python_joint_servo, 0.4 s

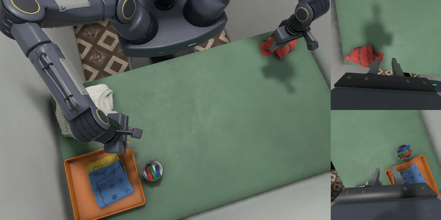R joints 45 36 55 84 -35 70 -58, 519 -274 209, 10 29 -95, 95 -33 0, 36. L joints -25 10 -51 121 -15 45 -11, 324 350 141, 0 0 -100, 8 -100 0, 34. Torso joints 495. Base. Camera 653 -196 984, -24 7 -97, 29 96 0
right.servo_j([0.783, 0.627, 0.960, 1.472, -0.603, 1.229, -1.013])
right.gripper.move(0.036)
left.servo_j([-0.438, 0.170, -0.895, 2.120, -0.258, 0.781, -0.192])
left.gripper.move(0.034)
torso.move(0.495)
base.move(0.000, 0.000, 0.000)

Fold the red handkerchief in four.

right.servo_j([0.838, 0.600, 1.040, 1.555, -0.482, 1.121, -0.985])
right.gripper.move(0.033)
left.servo_j([-0.446, 0.205, -1.003, 2.181, -0.199, 0.682, -0.030])
